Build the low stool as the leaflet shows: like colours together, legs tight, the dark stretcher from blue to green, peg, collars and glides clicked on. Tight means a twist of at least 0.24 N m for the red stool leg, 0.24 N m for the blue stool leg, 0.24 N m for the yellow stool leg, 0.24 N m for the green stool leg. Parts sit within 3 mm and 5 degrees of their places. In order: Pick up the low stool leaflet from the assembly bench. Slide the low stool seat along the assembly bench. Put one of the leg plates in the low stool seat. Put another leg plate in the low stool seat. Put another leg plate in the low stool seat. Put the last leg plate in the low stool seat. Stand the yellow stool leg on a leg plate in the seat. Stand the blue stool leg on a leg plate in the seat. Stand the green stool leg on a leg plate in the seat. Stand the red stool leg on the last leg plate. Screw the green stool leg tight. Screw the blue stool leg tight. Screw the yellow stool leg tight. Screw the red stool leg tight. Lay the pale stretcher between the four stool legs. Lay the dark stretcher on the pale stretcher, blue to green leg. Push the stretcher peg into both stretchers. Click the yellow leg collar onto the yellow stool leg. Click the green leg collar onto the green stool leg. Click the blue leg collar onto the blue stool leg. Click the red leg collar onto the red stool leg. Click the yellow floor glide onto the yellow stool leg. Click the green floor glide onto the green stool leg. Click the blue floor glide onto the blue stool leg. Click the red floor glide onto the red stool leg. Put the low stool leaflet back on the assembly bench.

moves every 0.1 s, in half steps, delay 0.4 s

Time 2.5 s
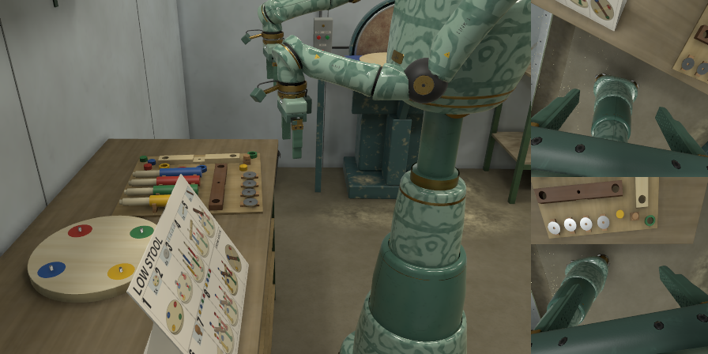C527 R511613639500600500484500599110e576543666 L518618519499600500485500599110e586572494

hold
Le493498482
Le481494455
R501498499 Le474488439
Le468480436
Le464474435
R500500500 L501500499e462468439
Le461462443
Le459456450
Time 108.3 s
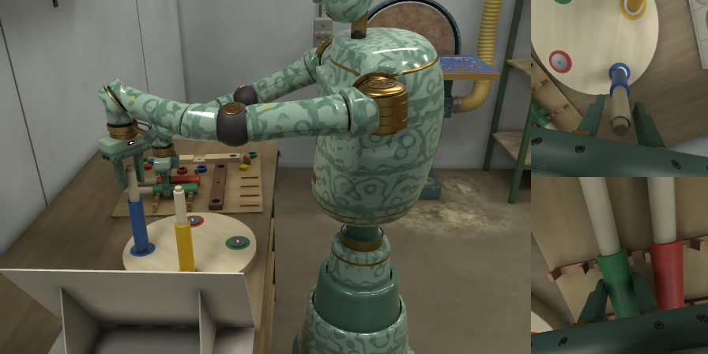C527 R424686592499600499496501600035e489622625 L420638515500600501432500427044e487591488

R540468489500460500500 L514434511500480500500
R551474486499448501500 L527458527500460500500
R554480484493442507500 L541476544499432501500
R551484481487444515500 L555488559499408501500e503482472
R545486481477450525500 L563494567500396500500e504470479
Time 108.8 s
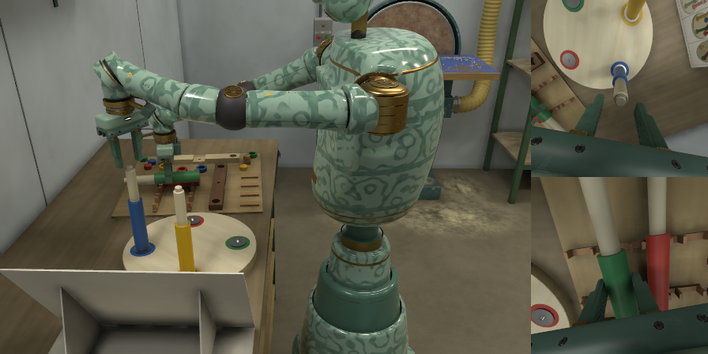C527 R428675591499600499484501599035e489620631 L421622516500600500434500424044e487583490

R540486481470454532500 L566496570503392500500
R538484479466456536500 L567498571501390501500
R537484478463458536500 L567498571500388500500
R538482476463458534500 L566498570501388499500
R541482476460458531500 L564498571501390499500
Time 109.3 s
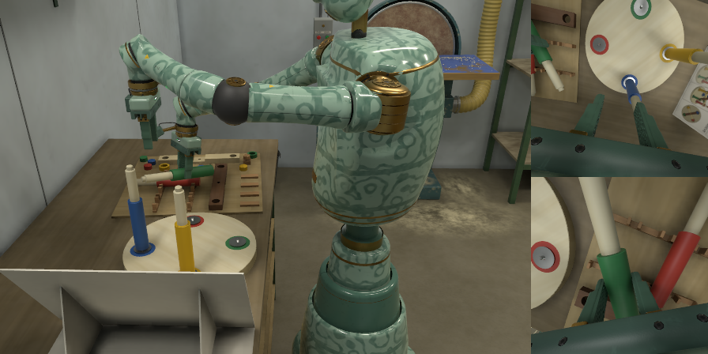C527 R441670587486598484438504578035e497625645 L434617530500600500506500400044e488578485

R544480476456458524500 L566496570501390499500e512442535
R545478478452458517500 L567496571501390501500e518436541
R547478479450460515500 L564496571501392501500e521440550
R548478481449460514500 L564496571501390499500e525444557
R548476481449462514500 L563496567501394499500e526450558
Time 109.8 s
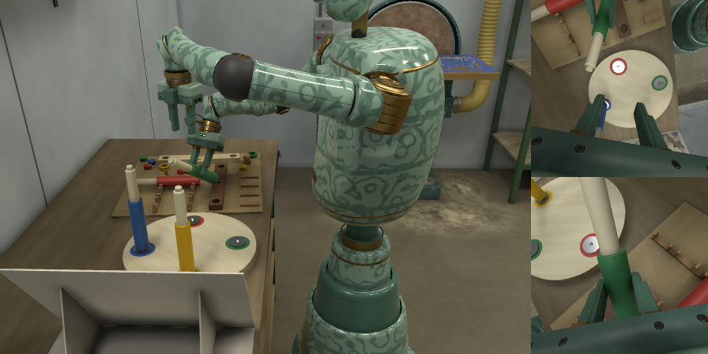C527 R451665580473577442411503546035e516634660 L452617549500600500590500456044e490566487

R551474481448466512500 L559498563501400501500e521468553
R550474482445478509500 L545498549501424501500e508492537
R548476483446488505500 L531498531501450499500e498508521
R535480488458494502500 L515498513501474499500e497508506
R523486492470498501500
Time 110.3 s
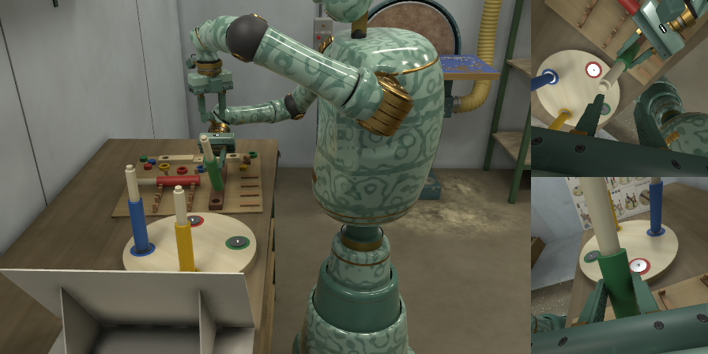C527 R464659575493538408400502508035e529641663 L469616568500600500585500553044e496550501

R511492494 L500500500
R506498497
hold
hold
hold
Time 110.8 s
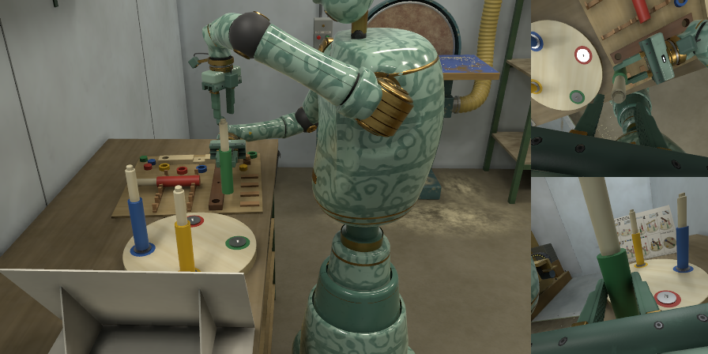C527 R474654572500500400400500500035e540651656 L475616574500600500563500578044e497550506

hold
L501506499
L501516499
L500530500
L501542501
L503550500
L503550500
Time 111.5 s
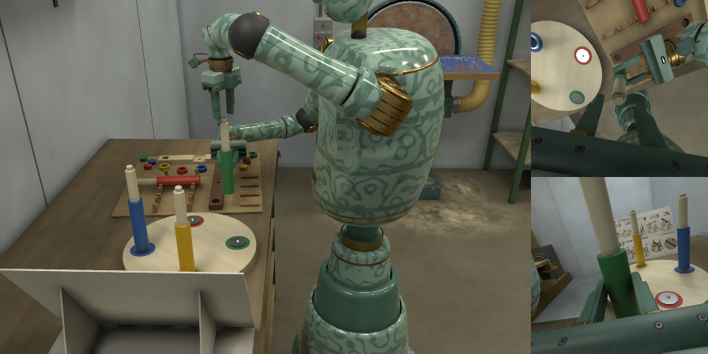C527 R474654572500500400400500500035e541651656 L475616574500600500563500578044e497550506

L501538499
L500522500
L500510500
hold
hold
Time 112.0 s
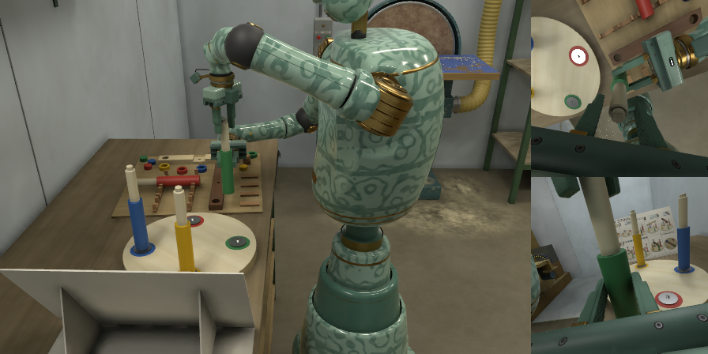C527 R474654572500500400400500500035e541651656 L475628574500600500563500578044e494556507

L501500499500500500460
L501500499500500500460
L500500500500500500461
hold
hold
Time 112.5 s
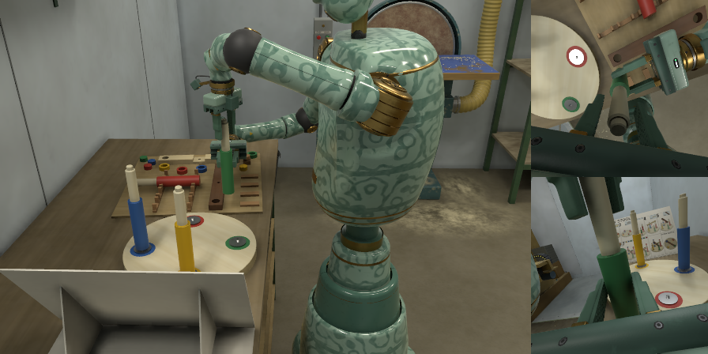C527 R474654572500500400400500500035e541651656 L474631574500600500563500578044e493558507

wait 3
R501498499500500500540
R501498499500500500540
R500498500500500500539
R501500501
hold
